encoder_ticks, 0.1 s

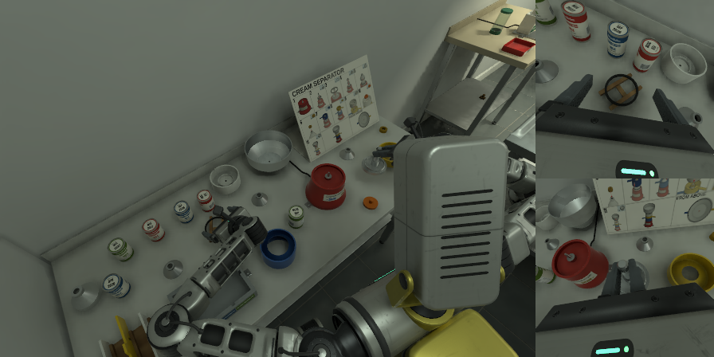R joints 43 87 -30 128 -105 55 27, 462 -300 167, 73 25 -63, 32 -95 0, 15. L joints 88 57 -96 120 -148 85 93, 524 282 86, 73 33 -60, 42 -91 0, 106. Torso joints 295. Base. Camera 22 306 873, 58 -24 -78, -45 -89 -6
2537,3033,1703,3502,855,2671,2351,15,3054,2698,959,3419,369,3018,3110,106,295,0,0,2048

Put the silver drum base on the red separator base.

2656,2839,1682,3474,748,2872,2421,0,3052,2698,958,3419,367,3016,3111,106,296,0,0,2048
